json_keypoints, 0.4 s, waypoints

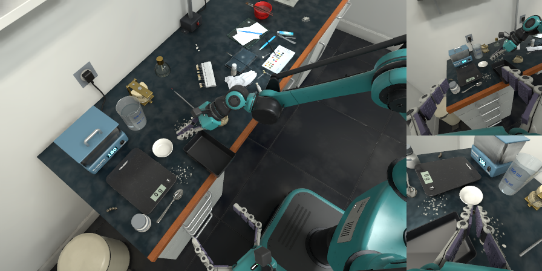R 758 128 78, 50 57 -65, 75 -66 0, 8. L 466 328 249, 93 -24 -29, -26 -96 -5, 116. Camera 415 401 887, 30 -34 -89, -80 -60 -4
{"right": {"points": [697.7, 59.4, 155.7, 748.0, 137.2, 78.2, 768.6, 119.0, 78.2]}, "left": {"points": [354.6, 356.8, 283.2, 448.4, 262.9, 245.6, 483.7, 394.1, 252.1]}}

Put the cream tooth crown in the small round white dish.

{"right": {"points": [724.2, 110.7, 143.5, 772.4, 190.2, 66.3, 793.9, 172.2, 66.2]}, "left": {"points": [354.5, 356.8, 283.0, 448.3, 262.9, 245.6, 483.7, 394.0, 252.2]}}
